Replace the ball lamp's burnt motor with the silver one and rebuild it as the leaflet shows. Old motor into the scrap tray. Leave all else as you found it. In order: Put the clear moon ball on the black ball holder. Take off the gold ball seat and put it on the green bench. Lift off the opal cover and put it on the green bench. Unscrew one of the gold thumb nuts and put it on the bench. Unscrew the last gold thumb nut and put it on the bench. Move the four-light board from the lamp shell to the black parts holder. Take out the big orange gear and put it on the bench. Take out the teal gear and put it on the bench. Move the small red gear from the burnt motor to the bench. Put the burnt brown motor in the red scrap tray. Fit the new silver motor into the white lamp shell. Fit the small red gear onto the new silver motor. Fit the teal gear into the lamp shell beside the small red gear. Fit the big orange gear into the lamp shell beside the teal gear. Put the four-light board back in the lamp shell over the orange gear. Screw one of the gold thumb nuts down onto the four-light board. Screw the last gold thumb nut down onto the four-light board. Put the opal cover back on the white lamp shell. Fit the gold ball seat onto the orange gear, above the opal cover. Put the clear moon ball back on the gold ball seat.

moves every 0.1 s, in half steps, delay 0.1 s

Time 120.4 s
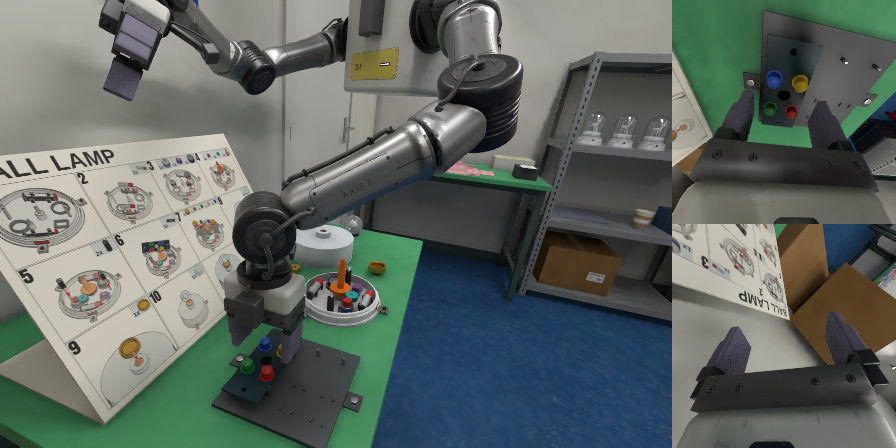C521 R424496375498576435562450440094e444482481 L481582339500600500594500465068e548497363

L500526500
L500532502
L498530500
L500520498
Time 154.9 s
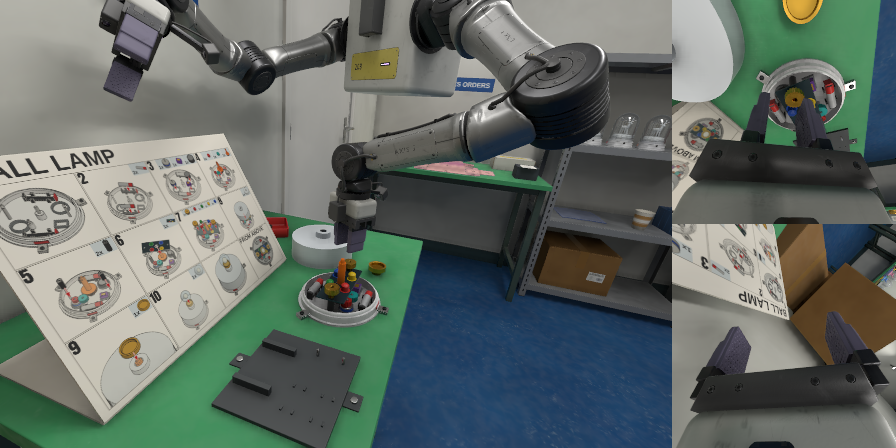C521 R424496375498576435562450440094e444482481 L511571406500600500560500420039e573493361

L467508584500460500500
L467510584500460500500
L467510582500462500500
L467510580502462500500e451558547
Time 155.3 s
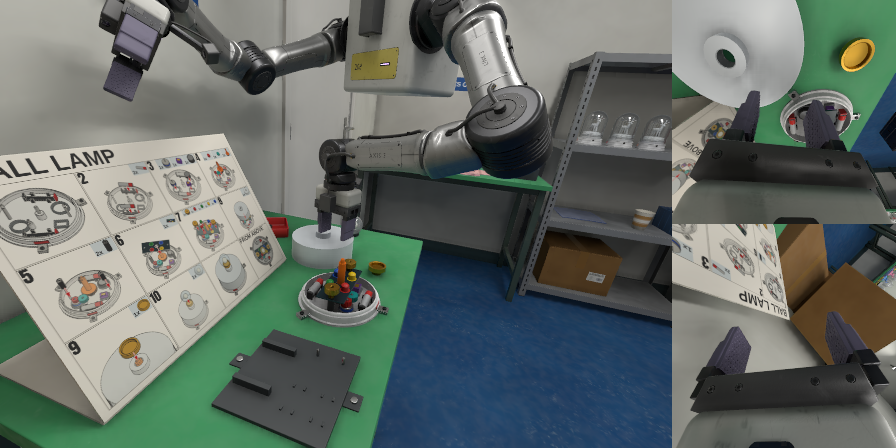C521 R424496375498576435562450440094e444482481 L504572423500600500581500441056e563506367

L472508570502466500500e457548543
L477506554500472500500
L486504535500480500500
L493502520500486500500
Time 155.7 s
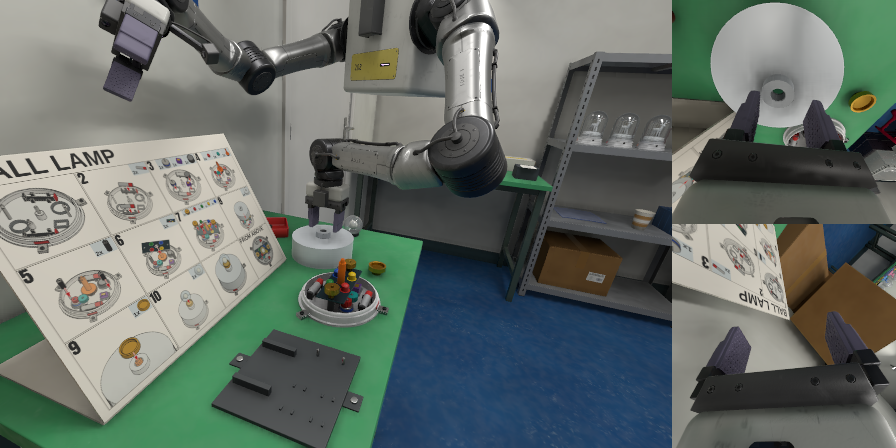C521 R424496375498576435562450440094e444482481 L499574437500600500592500461056e555516377

L497500508500492500500
hold
hold
hold
L500518500
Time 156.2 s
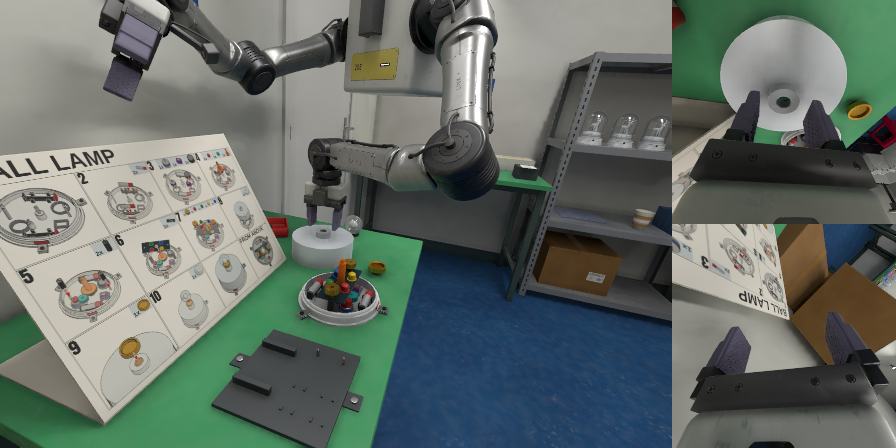C521 R424496375498576435562450440094e444482481 L498574439500600500594500466056e553519379

L498534500
L500530500498500500500
L500516500498500500460
L500506500500500500460
